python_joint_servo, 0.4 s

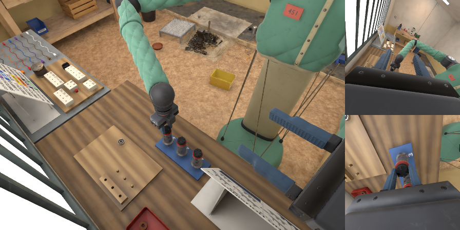R joints 76 56 -95 115 -105 79 -23, 675 -261 145, 0 0 -100, -99 11 0, 32. L joints 57 9 -5 88 -75 97 158, 839 93 637, -18 -98 -10, -95 15 26, 60. Torso joints 821. Base. Camera 1029 100 888, -45 -41 -79, -62 78 -5
right.servo_j([1.334, 0.970, -1.661, 2.006, -1.827, 1.372, -0.396])
right.gripper.move(0.032)
left.servo_j([0.987, 0.165, -0.079, 1.531, -1.314, 1.687, 2.755])
left.gripper.move(0.060)
torso.move(0.821)
base.move(0.000, 0.000, 0.000)

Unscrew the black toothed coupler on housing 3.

right.servo_j([1.370, 0.969, -1.705, 2.007, -1.816, 1.348, -1.280])
right.gripper.move(0.000)
